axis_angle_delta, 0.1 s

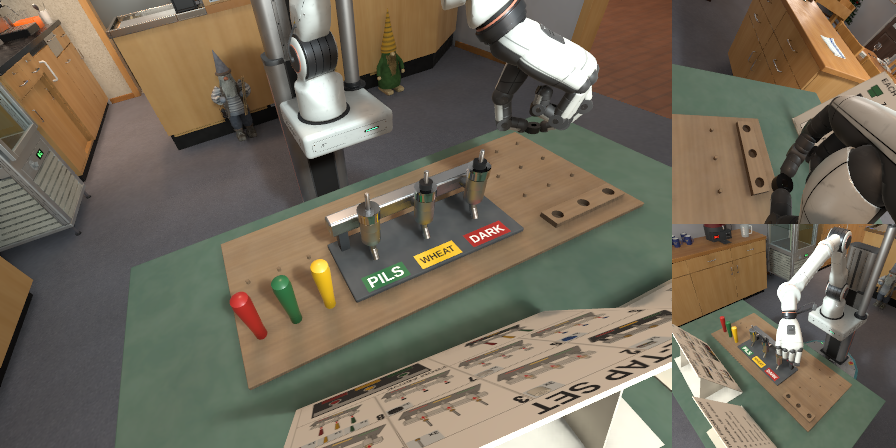R 653 205 184, 2 3 -100, 63 77 3, 6, tips 24 47 154, 26 84 156, 9 64 89, -14 60 80, -31 59 73. Base. Camera 1019 -262 518, -69 16 -70, 36 92 -14

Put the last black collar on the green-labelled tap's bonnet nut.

position: 0.0 -3.3 0.6; rotation: -0.68 0.73 0.06 0.5; gripper: 0.0; thumb: 0.0 0.5 -0.2; index: 0.1 -0.5 -0.2; middle: 0.0 0.0 0.0; ring: 0.0 0.1 0.0; little: 0.1 -0.1 0.1
